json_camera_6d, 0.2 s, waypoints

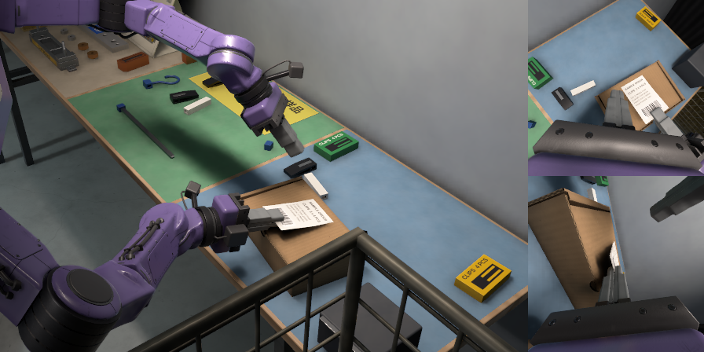R 19 76 1129, 87 -7 49, 22 -84 -50, 0. L 58 -53 1169, 56 73 39, -23 59 -78, 0. Base. Camera 1632, 1 -80 -60
{"right": {"position": [0.019, 0.076, 1.129], "rotation": [-0.449, -0.541, 0.711, 0.217, -0.838, -0.501], "gripper": 0.000}, "left": {"position": [0.058, -0.053, 1.169], "rotation": [0.798, -0.344, -0.494, -0.228, 0.587, -0.777], "gripper": 0.000}, "base": [0.000, 0.000, 0.000]}

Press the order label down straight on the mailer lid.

{"right": {"position": [0.019, 0.076, 1.129], "rotation": [-0.449, -0.541, 0.711, 0.217, -0.838, -0.501], "gripper": 0.000}, "left": {"position": [0.074, -0.019, 1.160], "rotation": [0.799, -0.343, -0.494, -0.229, 0.587, -0.777], "gripper": 0.000}, "base": [0.000, 0.000, 0.000]}
